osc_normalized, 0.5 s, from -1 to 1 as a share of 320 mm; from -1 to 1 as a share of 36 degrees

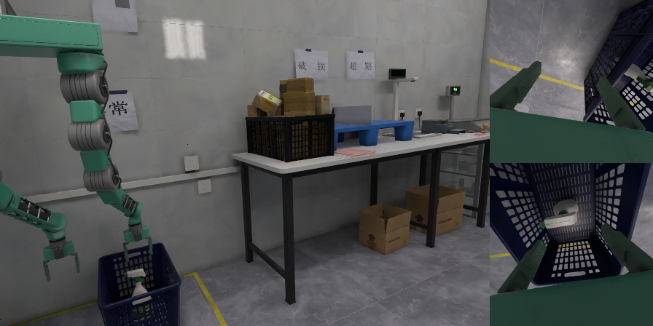R 292 -379 356, 0 0 -100, 0 -100 0, 104. L 329 -54 356, 0 0 -100, 0 -100 0, 104. Base. Camera -1141 -162 1047, 84 -51 -18, -52 -85 -5

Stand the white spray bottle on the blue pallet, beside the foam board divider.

[0.000, 0.000, 0.000, 0.000, 0.000, 0.000, -1.00, 0.000, 0.000, 0.000, 0.000, 0.000, 0.000, -1.00, 0.055, 0.000, 0.014]
